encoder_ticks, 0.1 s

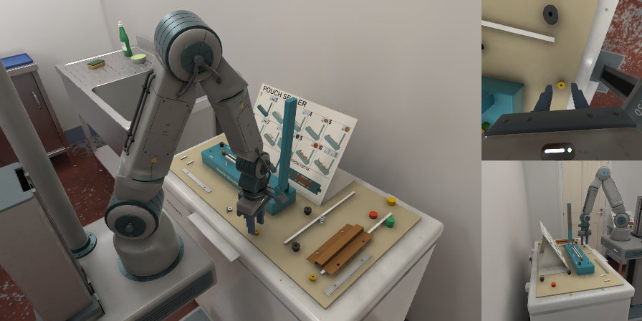R joints 36 21 24 144 -28 18 -94, 345 -71 49, 0 0 -100, -95 -31 0, 37. Torso joints 552. Base. Camera -73 -601 764, 48 66 -58, 78 -62 -6
2455,2288,2319,3692,1728,2256,975,37,552,0,0,2048

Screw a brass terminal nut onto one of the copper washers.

2417,2315,2279,3692,1694,2227,1008,37,552,0,0,2048
